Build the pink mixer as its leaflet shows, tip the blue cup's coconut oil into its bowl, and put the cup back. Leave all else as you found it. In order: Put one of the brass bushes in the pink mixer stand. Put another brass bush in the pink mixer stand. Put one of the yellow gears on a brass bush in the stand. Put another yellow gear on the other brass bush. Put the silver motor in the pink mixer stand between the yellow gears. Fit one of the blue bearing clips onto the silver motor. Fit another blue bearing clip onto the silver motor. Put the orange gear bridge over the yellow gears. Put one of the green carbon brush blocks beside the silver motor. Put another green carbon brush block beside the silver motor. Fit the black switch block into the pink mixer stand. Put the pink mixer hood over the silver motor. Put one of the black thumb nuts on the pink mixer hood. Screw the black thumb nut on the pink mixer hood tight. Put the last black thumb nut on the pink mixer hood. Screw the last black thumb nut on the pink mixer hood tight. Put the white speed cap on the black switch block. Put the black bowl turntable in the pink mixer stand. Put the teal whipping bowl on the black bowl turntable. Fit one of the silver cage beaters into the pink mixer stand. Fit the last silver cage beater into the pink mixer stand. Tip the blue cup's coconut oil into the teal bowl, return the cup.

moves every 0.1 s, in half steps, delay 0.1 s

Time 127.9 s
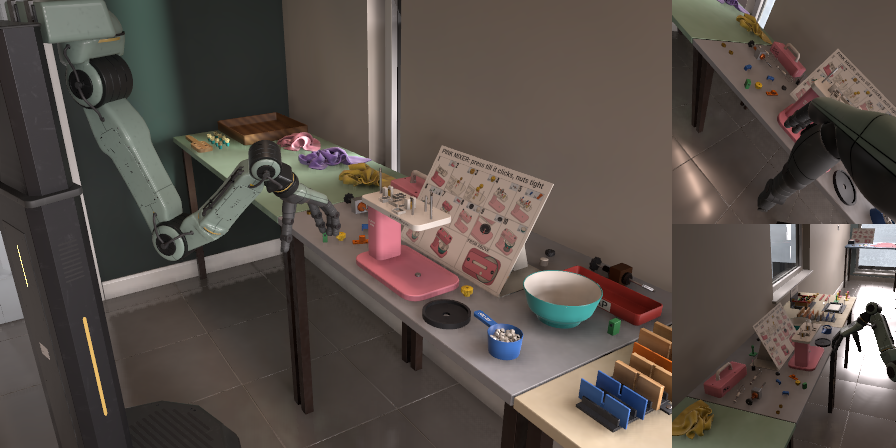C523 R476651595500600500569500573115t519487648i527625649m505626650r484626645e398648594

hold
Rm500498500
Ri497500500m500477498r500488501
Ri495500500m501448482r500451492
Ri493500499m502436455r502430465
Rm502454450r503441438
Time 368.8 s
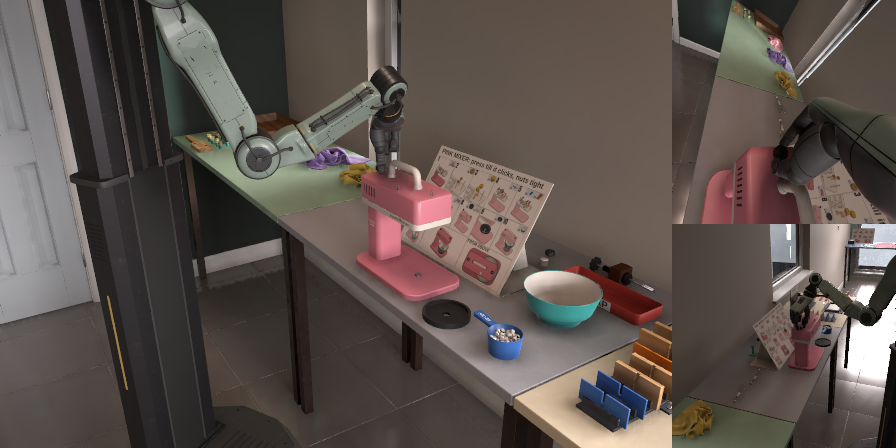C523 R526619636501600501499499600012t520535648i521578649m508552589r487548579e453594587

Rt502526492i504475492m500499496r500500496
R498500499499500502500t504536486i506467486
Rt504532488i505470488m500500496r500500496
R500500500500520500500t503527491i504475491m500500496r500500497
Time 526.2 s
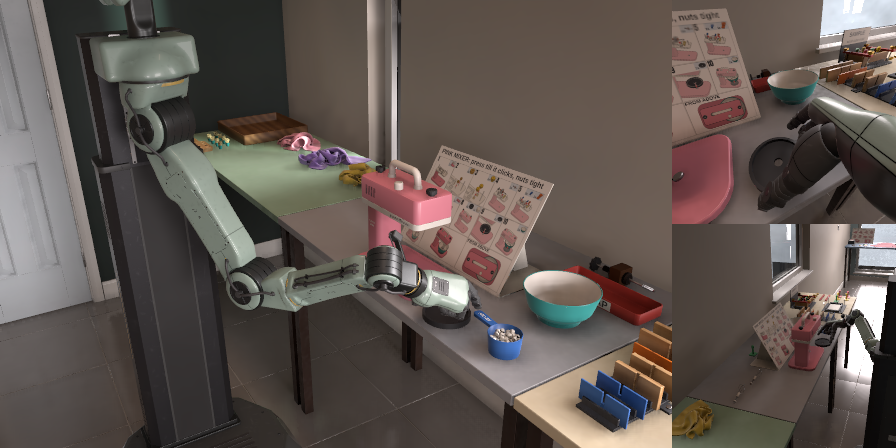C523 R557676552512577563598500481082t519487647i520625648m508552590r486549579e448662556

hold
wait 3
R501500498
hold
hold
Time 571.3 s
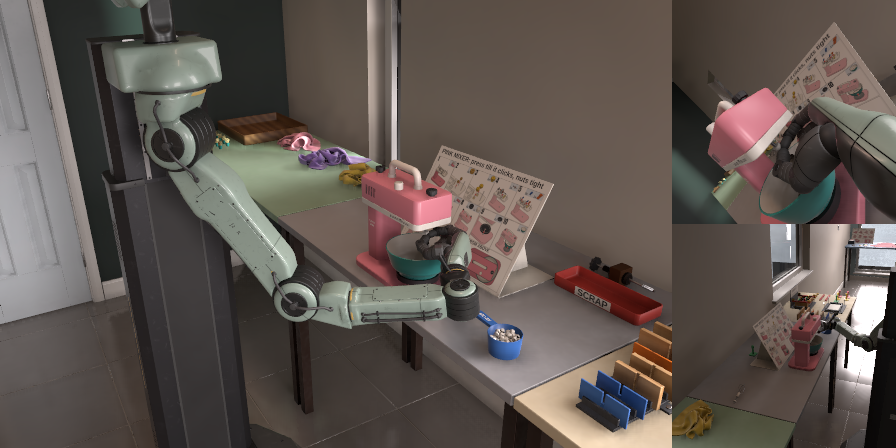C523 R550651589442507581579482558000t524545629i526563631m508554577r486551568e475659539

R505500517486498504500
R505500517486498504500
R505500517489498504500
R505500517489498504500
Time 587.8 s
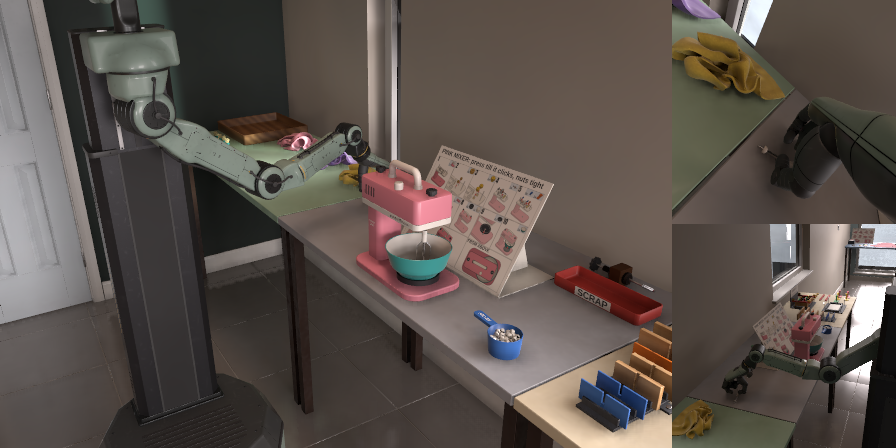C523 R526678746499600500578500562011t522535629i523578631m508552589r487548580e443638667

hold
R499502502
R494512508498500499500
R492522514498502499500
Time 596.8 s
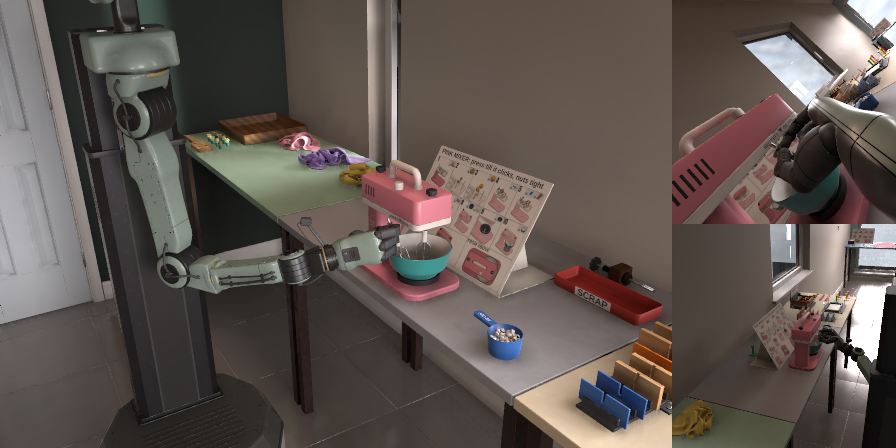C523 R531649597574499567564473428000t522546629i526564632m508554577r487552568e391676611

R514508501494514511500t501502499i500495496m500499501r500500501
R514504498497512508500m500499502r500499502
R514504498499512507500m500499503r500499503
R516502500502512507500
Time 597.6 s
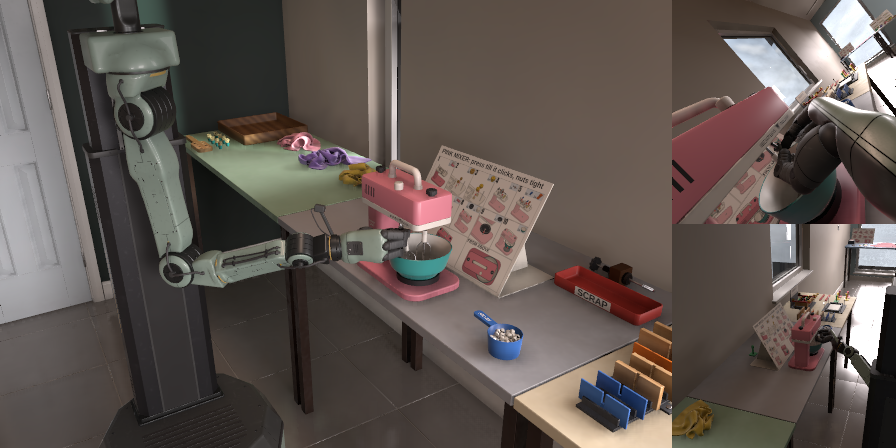C523 R538651596585509552553480417000t522545629i525563631m508553579r487551571e393676612

R515498497507512508500
R517498495507512508500i501492495m500500498r500501498
R514500496505510507500
R511500496505510507500
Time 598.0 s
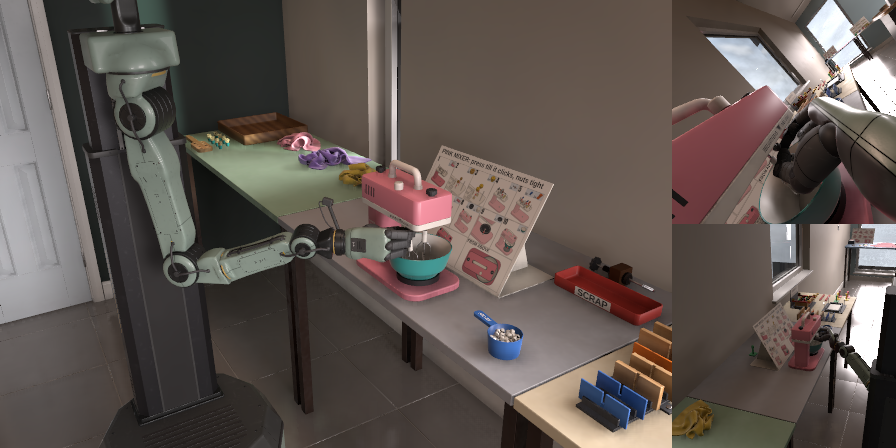C523 R542651595589511545546487412000t523545629i526563631m508554577r487551568e396675612

R507500495
hold
R500500500
hold
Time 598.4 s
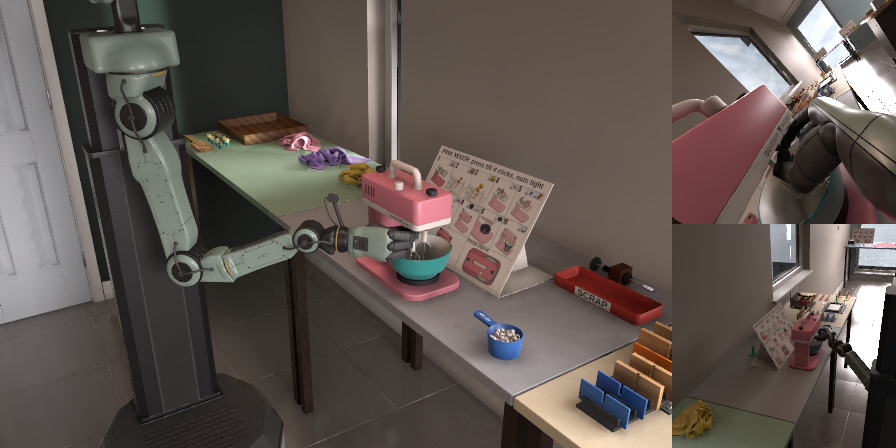C523 R543651594590512542543489410000t523545629i526563631m508554576r487552567e397675612

hold
R500498500503502500500
R500496500506502499500
R500494503507500498500
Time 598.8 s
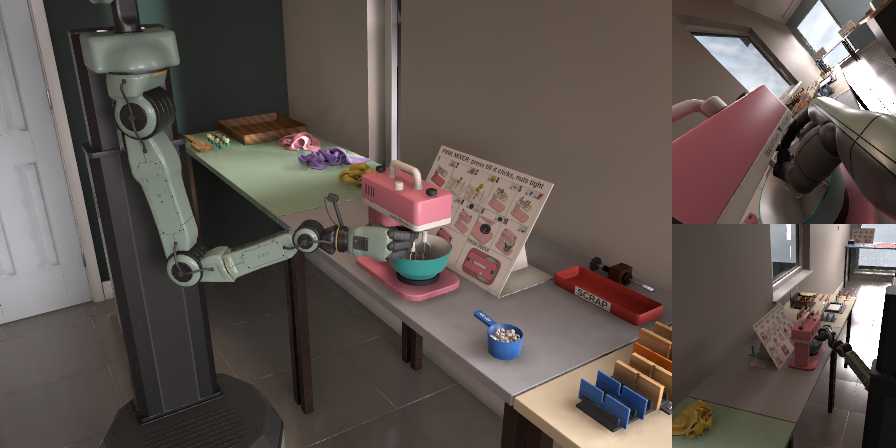C523 R543651594590512541542491410000t523545629i526563631m508554576r487552567e397675612

R502494504510500497500
R501494506511500496500
R501494506511500496500
R501492506511500496500
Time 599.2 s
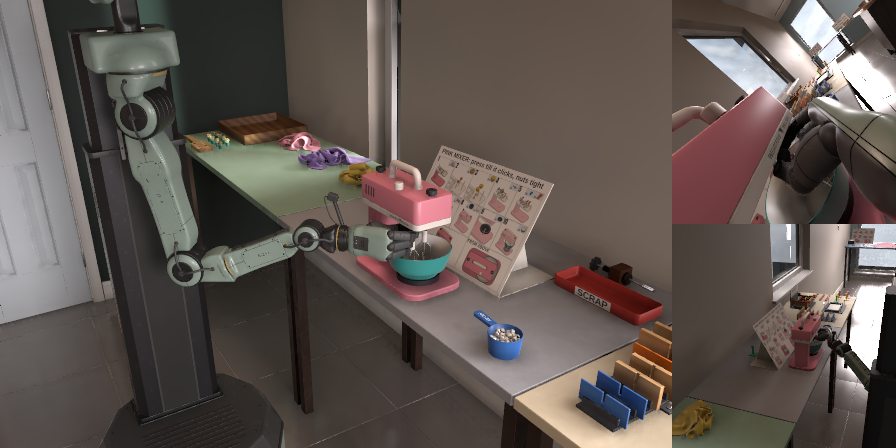C523 R544650595591506542542496409000t523545629i526563631m508554576r487552567e397675612

R501492506511500496500
R502494504
hold
hold
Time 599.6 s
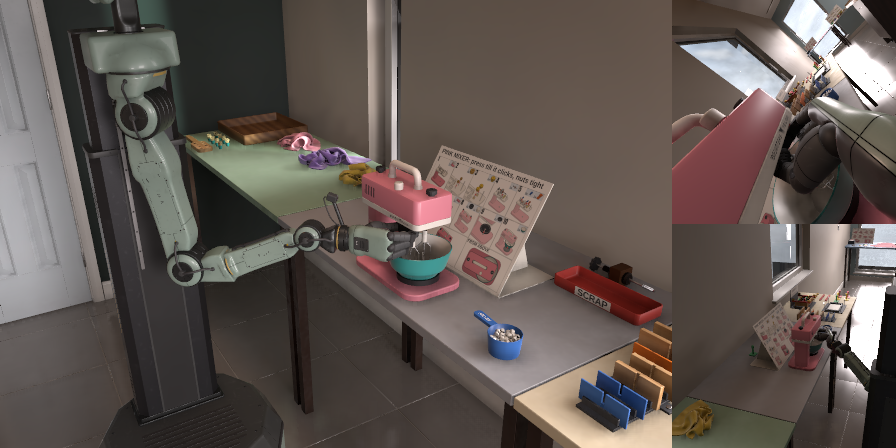C523 R544649596591502542542501409000t522545629i526563631m508554576r487552567e397675612

hold
R498500499490500503500
R497502495481500505500
R498506493478500508500
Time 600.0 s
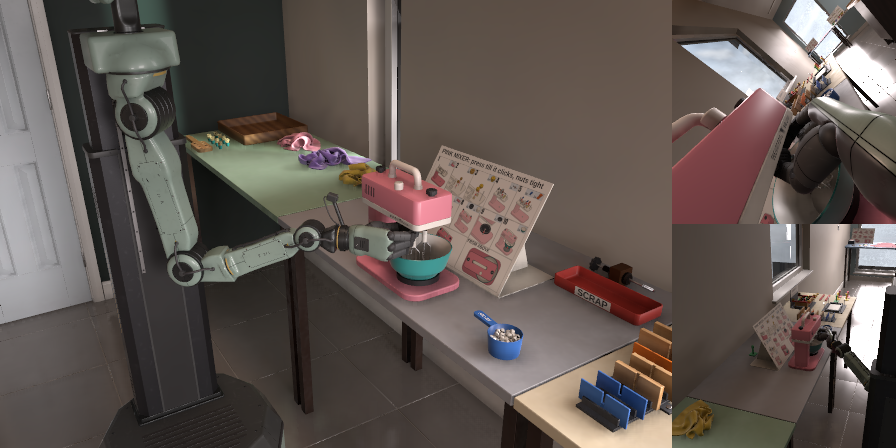C523 R544649595591505542542497409000t522545629i526563631m508554576r487552567e397675612

R499510494483500509500
R499510494491500505500
R500508497
hold
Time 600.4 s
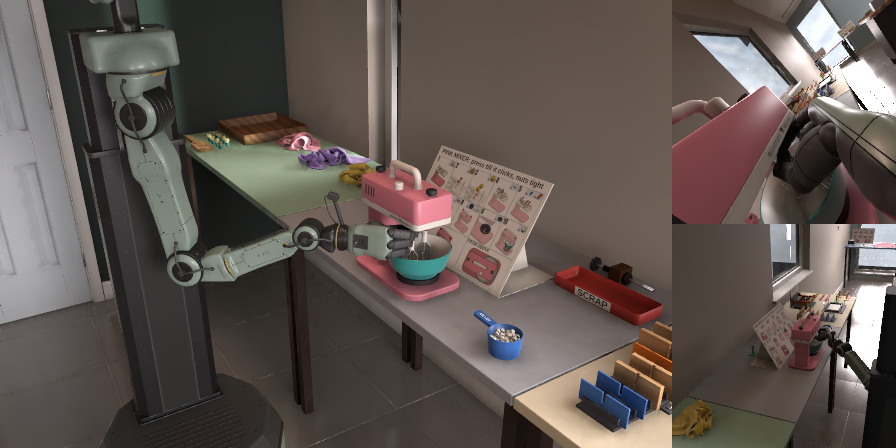C523 R543651594590513541543489410000t523545629i526563631m508554576r487552567e397675612

hold
hold
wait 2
R500500497
hold
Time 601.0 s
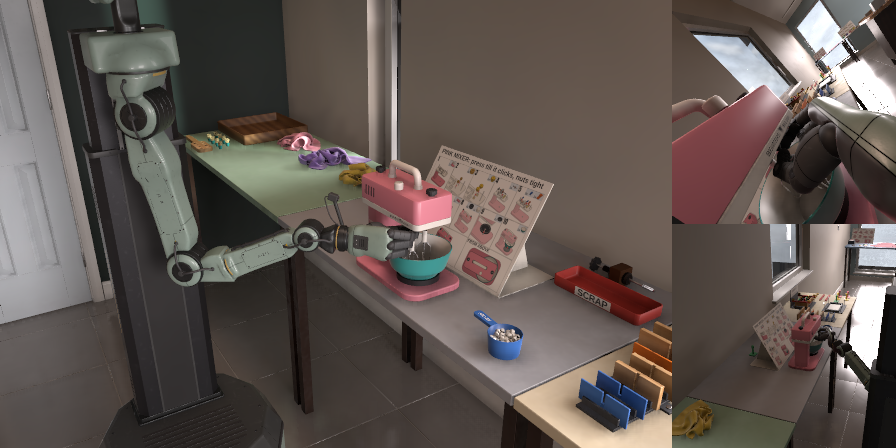C523 R543651594590513541543489410000t523545629i526563631m508554576r487552567e397675612

hold
R500502500
hold
hold
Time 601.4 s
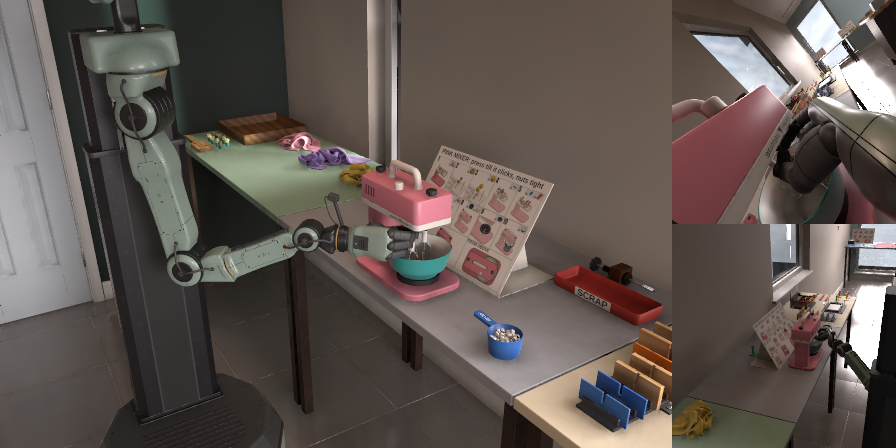C523 R543651594590513541543489410000t523545629i526563631m508554576r487552567e397675612

R502500501
R503498502
R502496501504500498500
R502496501508500496500
R500496503510500497500
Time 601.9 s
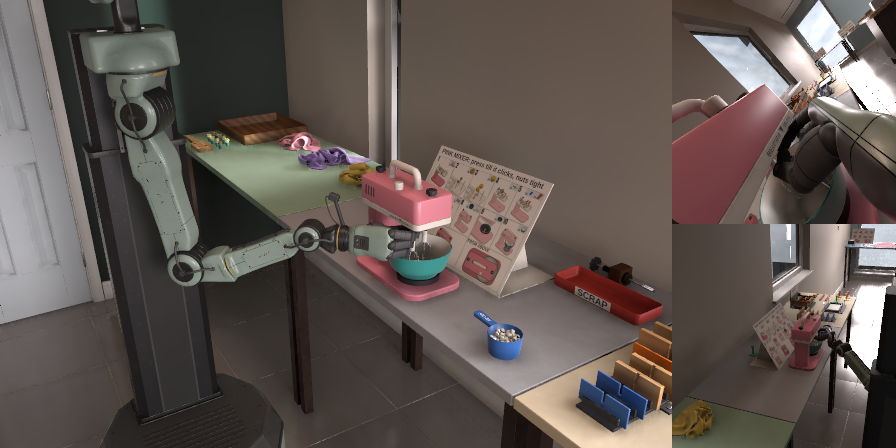C523 R544651595590511542543491410000t523545629i526563631m508554576r487552567e398675612

R499494504511500496500
R499492504511500496500
R499490504511500496500
R499488504509502495500
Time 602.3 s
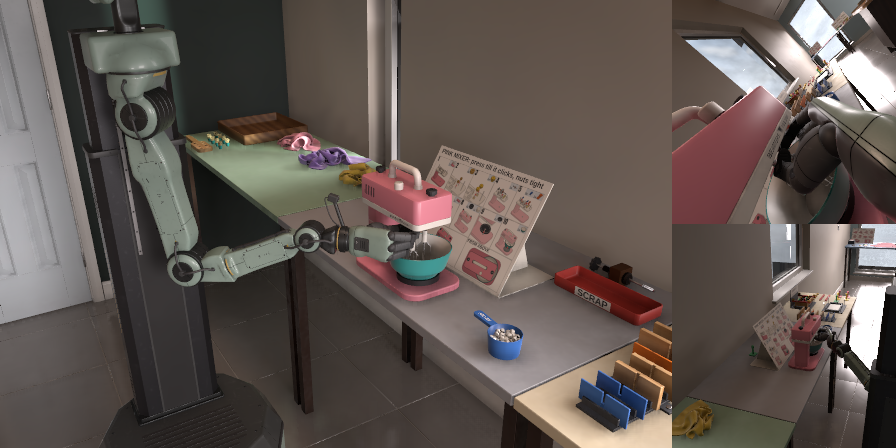C523 R544650595590506542542498409000t522545629i526563631m508554576r487552567e397675612

R498488506508502496500
R499494504504500498500
hold
hold
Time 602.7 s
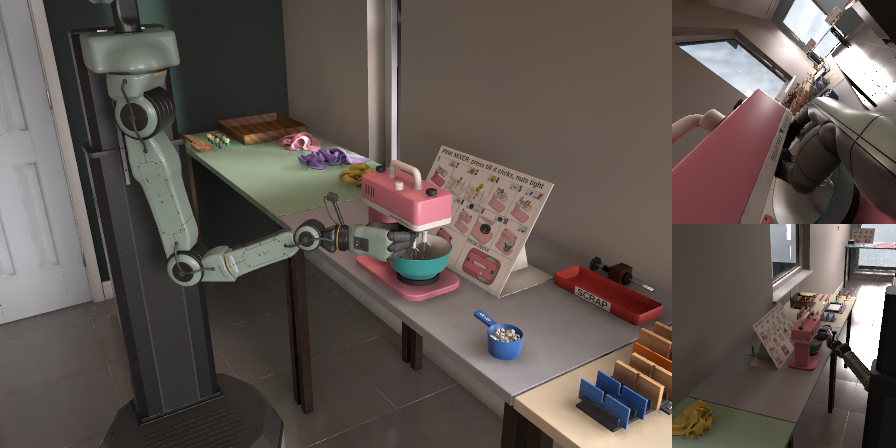C523 R544649595591502542542501409000t521545629i526563631m508554576r487552567e397675612

R498500499490500503500
R500504497481498508500
R501508496480498509500
R501512496482500506500t502504499i500494496
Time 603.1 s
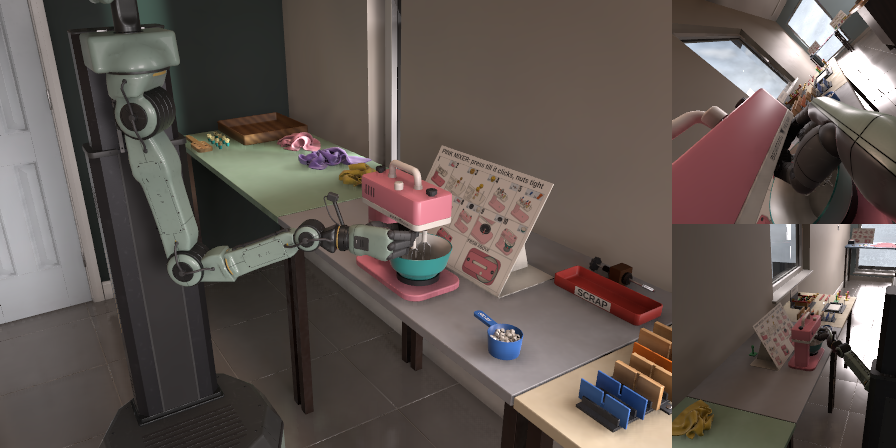C523 R544649595590508542543494410000t522545629i526563631m508554576r487552567e398675612

R500510497489500504500t502505498
R501502498i501494496
hold
hold
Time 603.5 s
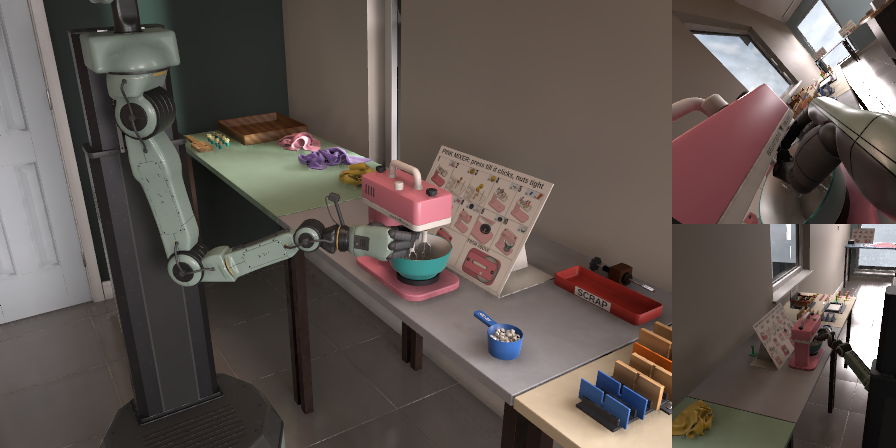C523 R544651595590513542543489410000t523544629i525563631m508554576r487552567e398675612

hold
R496500502
R493500502
R494498501503500500500
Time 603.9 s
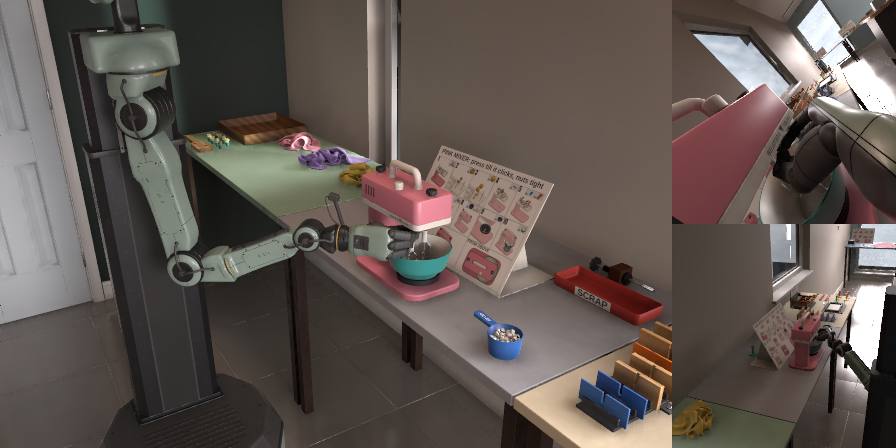C523 R543651595590513542543489410000t523544629i525563631m508554576r487552567e397675612

R497496500505500497500t500506497i501493496
R502494501508502496500
R503496502510502497500
R503496502511500496500
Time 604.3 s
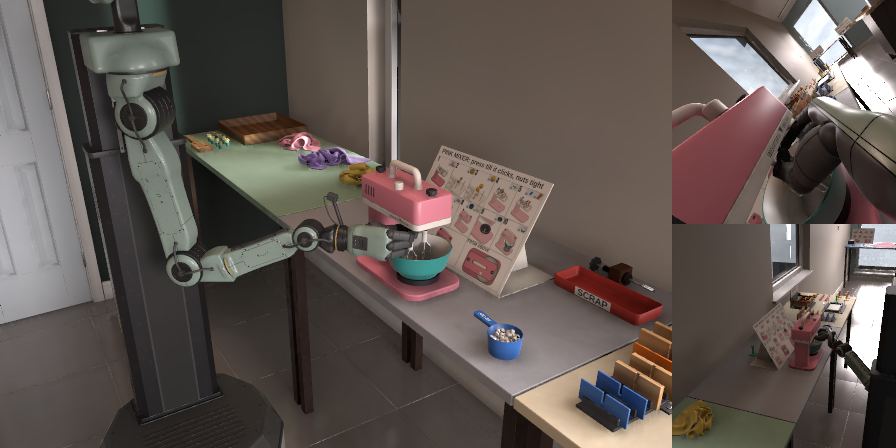C523 R543650595591509541542494409000t523544629i525563631m508554576r487552567e397675612

R502494504511500496500
R502492504511500496500
R503492502511500496500
hold
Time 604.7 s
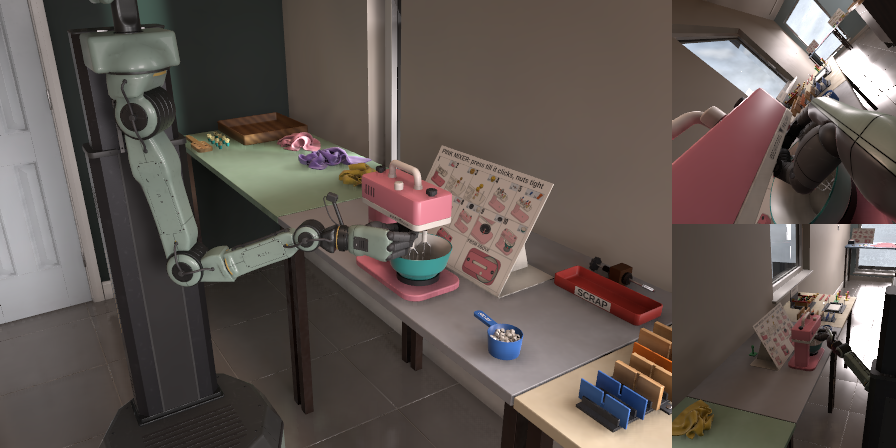C523 R544649596591502542542500409000t522544629i525563631m508554576r487552567e397675612

hold
hold
R499494502504500498500
R500492503511500496500
R502492501511500496500
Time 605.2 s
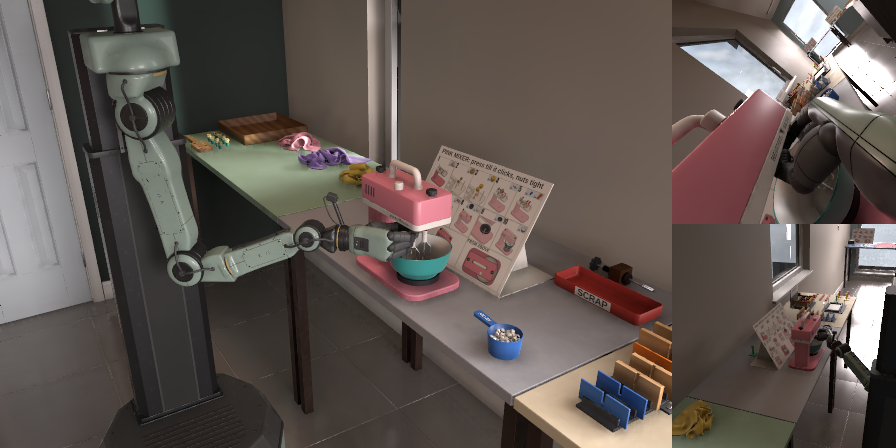C523 R544649596591500542542503409000t521544629i525563631m508554576r487552567e397675612

R500490500507500495500
R499490502504500495500
R499490502501500496500
R499490502501500496500
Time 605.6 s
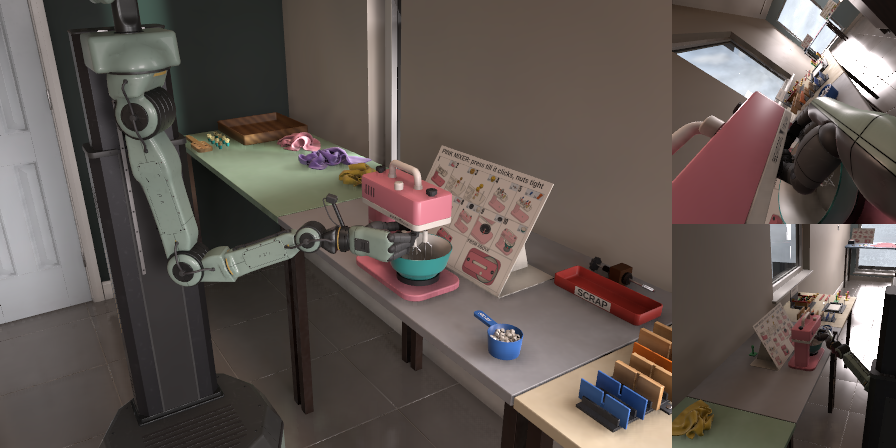C523 R544648596591495542542506409000t520545629i525563631m508554576r487552567e397675612

hold
R497490500t505506497
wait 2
R497488500
R497486500502500497500
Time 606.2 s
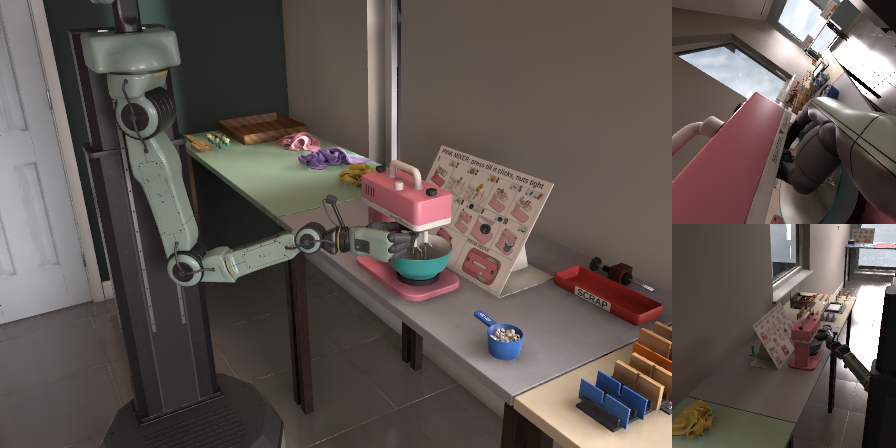C523 R544648596591494542542505409000t520545629i525563631m508554576r487552567e397675612

Rt503507497
hold
hold
hold
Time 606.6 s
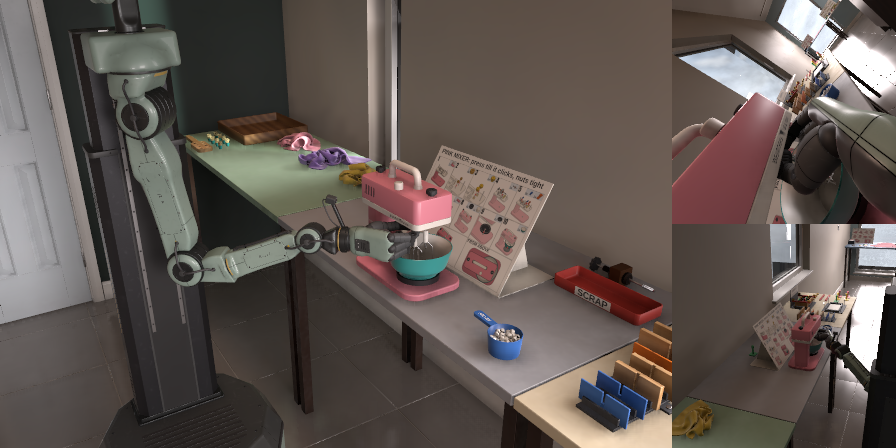C523 R544647596591493542542506410000t519545629i525564632m508554576r487552567e397675612

R497488500
hold
R497488500
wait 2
R497486500
hold
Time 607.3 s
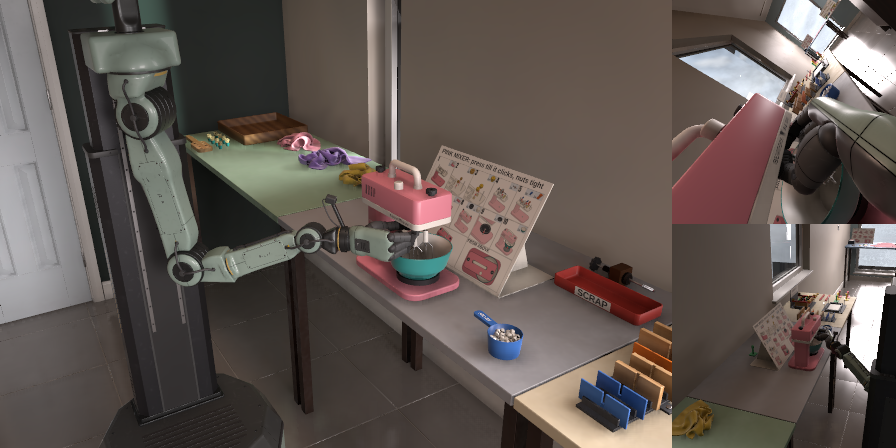C523 R544647596591493542542506410000t519545629i525564632m508554576r487552567e397675612

hold
hold
R497500500489500507500
R497510500479500514500
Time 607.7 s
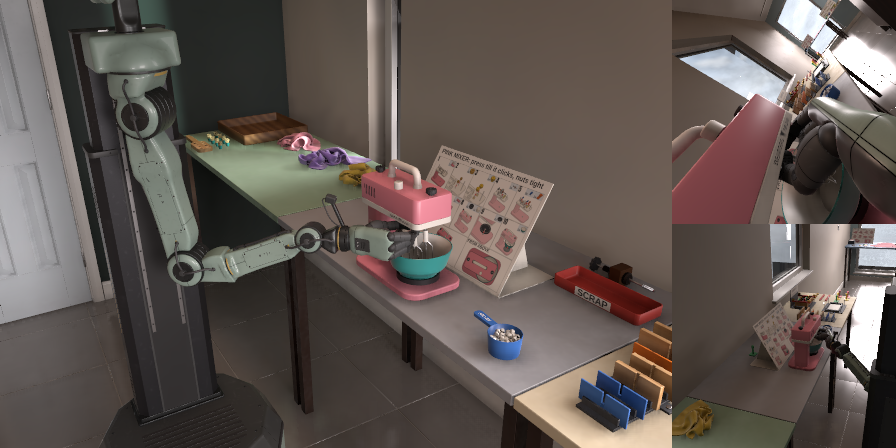C523 R544647596591496542542504409000t518545629i525564632m508554576r487552567e397675612

R494510501484500510500
R493508499
R494506498
R496506499500500503500
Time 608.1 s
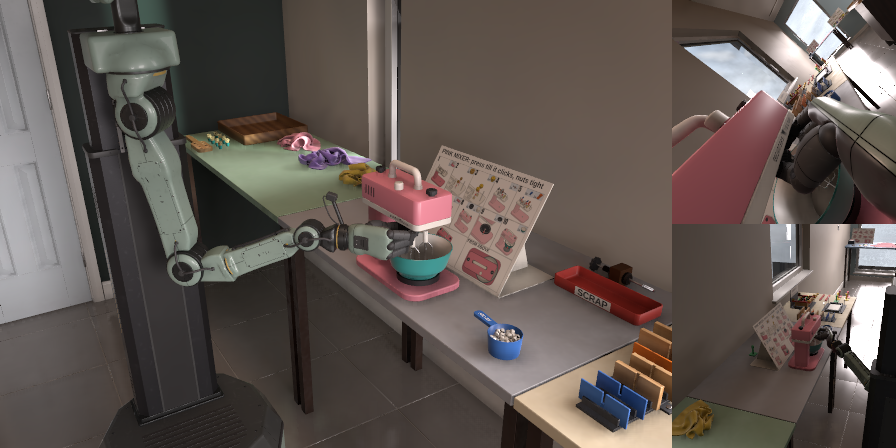C523 R544648595591502542542499409000t521545629i525564632m508554576r487552567e397675612

R496506499502500501500
R497504500
R497504500502500501500
Rt501506496
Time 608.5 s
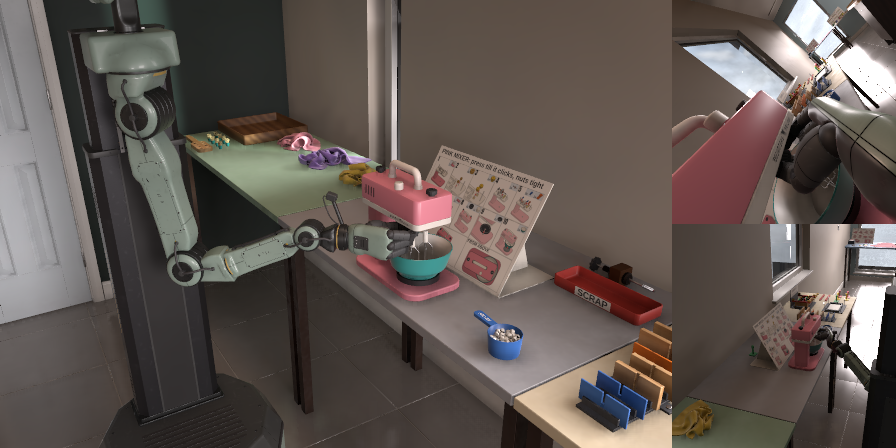C523 R543648596591502542542500409000t521545629i525564632m508554576r487552567e397675612

hold
hold
R497502500506500499500
R497500500511500496500
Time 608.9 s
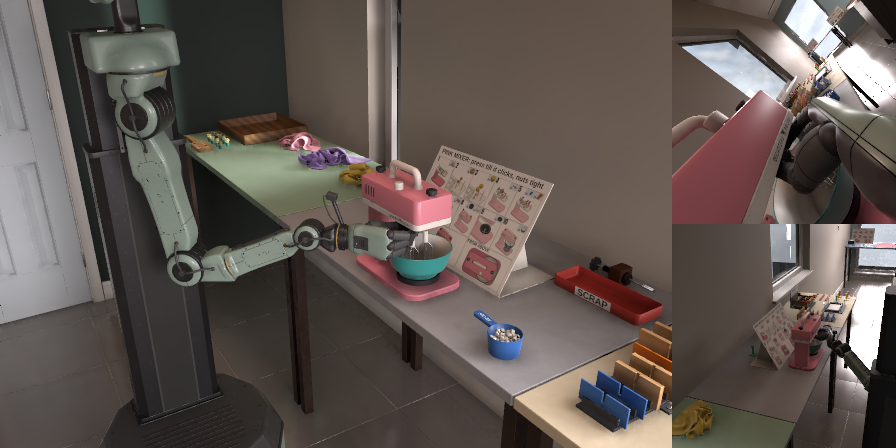C523 R543648596591501542542502409000t521545629i525564632m508554576r487552567e397675612

R497498500509500495500
R497494500507500495500
R496492499505500497500
R496492499502500497500
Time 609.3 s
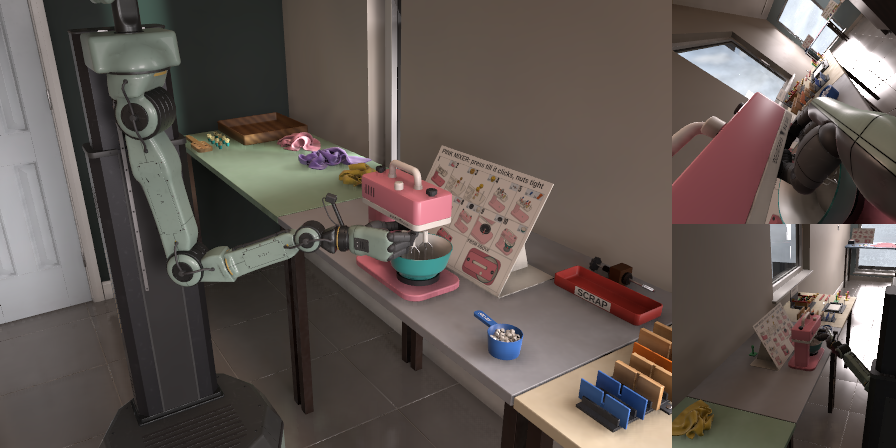C523 R544647596591496542542506410000t520545629i525564632m508554576r487552567e397675612

hold
R497496500501500498500t501505497
hold
hold
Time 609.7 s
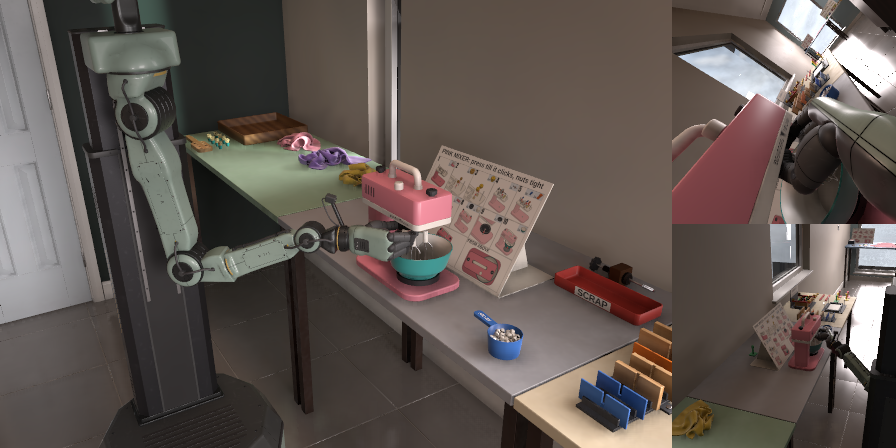C523 R544647596591494542542506410000t520546628i525564632m508554576r487552567e397675612

R496500499498500503500
R496502499495500506500t500504498i501494496
Rt500501500i500498499
R497504500t500499500i500501500
hold
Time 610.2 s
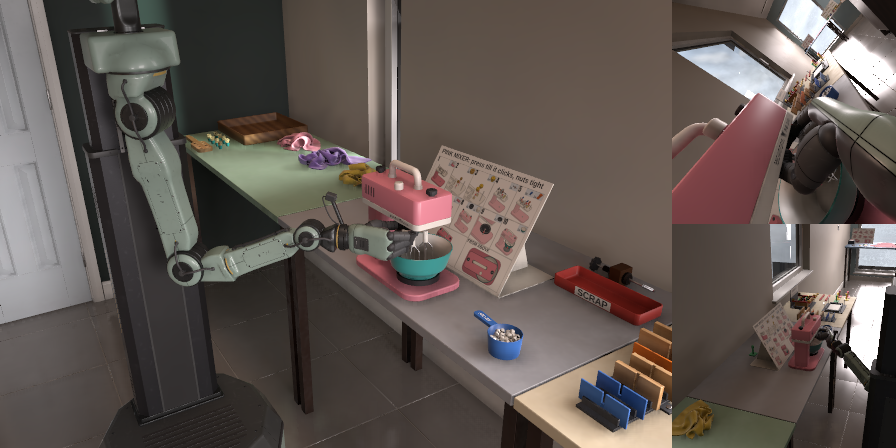C523 R543647595591497542542505409000t520545629i525564632m508554576r487552567e397675612

Rt500499500i500501500
Rt500498500i500501500
Rt500496500i500503500
Rt501493500i499508499m500499504r500499503
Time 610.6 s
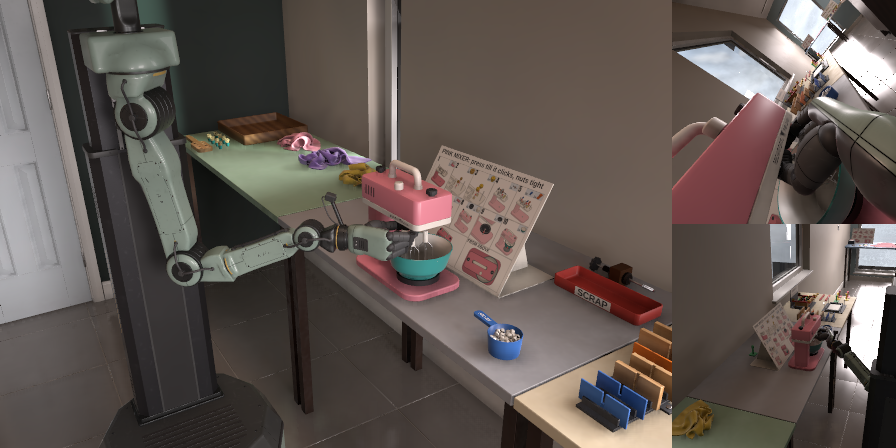C523 R543648596591497542542505409000t520543629i525566632m508554576r487552567e397675612

Rt502491501i499511499m500499507r500499506
Rt502494500i499508499m500500507r500499506
Rt501498500m500500507r500499507
Rt501501500m499500507r500499506
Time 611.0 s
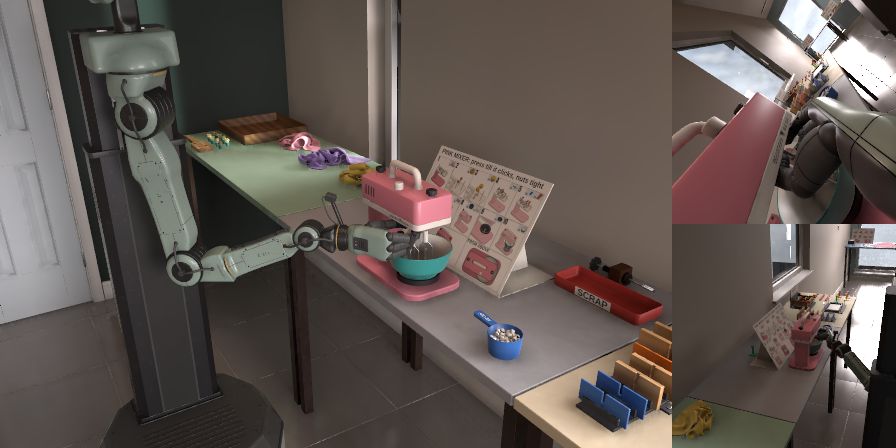C523 R543648596591498542542505409010t522535629i524576631m508553584r487550574e397675612

Rr500498505
Rr500499503
Rm500500501
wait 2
R485500493
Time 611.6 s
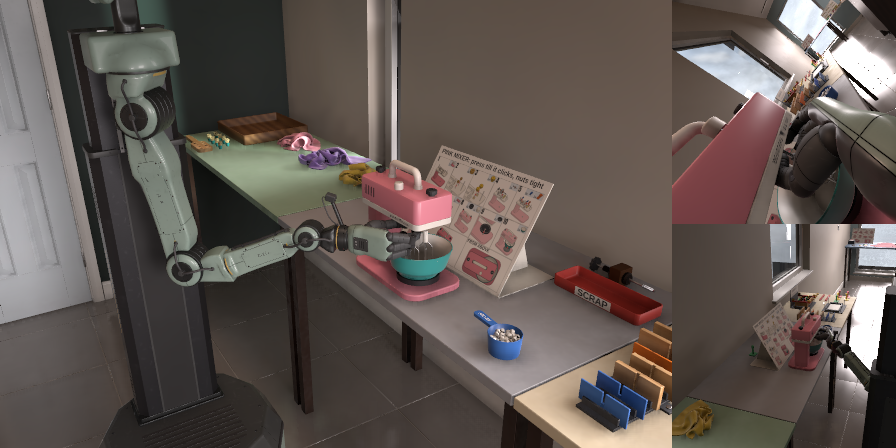C523 R543648596591498542542505409009t522536629i524576631m508552589r487548580e397675612

R470500486
R464500484
R466500485
R467500484
